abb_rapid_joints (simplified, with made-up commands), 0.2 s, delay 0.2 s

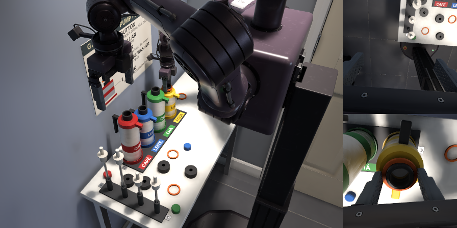R joints 80 44 -111 75 -61 0 112, 519 -307 193, 0 0 -100, 19 -98 0, 54. L joints 10 141 21 125 -78 58 137, 333 293 635, 0 0 -100, 0 -100 0, 110. Torso joints 944. Base. Camera -79 767 1111, 35 -65 -67, -88 -47 0
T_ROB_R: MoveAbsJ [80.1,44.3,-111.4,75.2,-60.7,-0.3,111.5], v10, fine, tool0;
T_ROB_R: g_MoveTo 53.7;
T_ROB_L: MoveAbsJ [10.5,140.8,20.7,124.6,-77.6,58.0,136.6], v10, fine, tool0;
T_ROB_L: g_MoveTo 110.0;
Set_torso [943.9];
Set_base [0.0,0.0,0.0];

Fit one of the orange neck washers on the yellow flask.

T_ROB_R: MoveAbsJ [78.6,43.3,-111.6,73.2,-59.4,-0.1,110.9], v40, fine, tool0;
T_ROB_R: g_MoveTo 68.7;
T_ROB_L: MoveAbsJ [10.3,140.8,20.7,124.5,-77.6,58.0,136.7], v10, fine, tool0;
Set_base [0.1,0.1,0.0];
